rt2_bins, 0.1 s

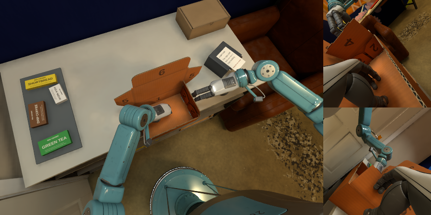R 479 -164 862, 18 40 -90, 10 90 42, 48, tips 15 15 124, 21 78 126, 4 78 125. L 494 4 770, 7 1 -100, -14 99 0, 33, tips 15 -26 124, 22 -82 127, 4 -67 125. Base. Camera 345 125 1454, 25 -20 -95, -43 -90 8

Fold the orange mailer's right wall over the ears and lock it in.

0 132 136 124 131 122 125 124 128 128 128 128 128 128 128 128 128 128 128 128 128 128 128 179 128 128 128 128 130 127 128 128 128 128 128 128
